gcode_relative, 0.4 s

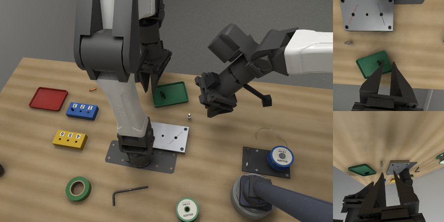R 192 126 77, -20 58 -79, -95 -32 1, 26. L 246 311 63, -21 -5 -98, 18 98 -9, 22. Camera -165 126 662, 49 17 -85, 20 -98 -8

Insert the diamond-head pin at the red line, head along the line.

T1 G91 G1 X-22.6 Y-68.0 Z1.2 A-0.3 B0.4 C-0.5 S25.7
T2 G91 G1 X-7.6 Y-75.5 Z10.5 A-0.2 B2.8 C-6.0 S21.8
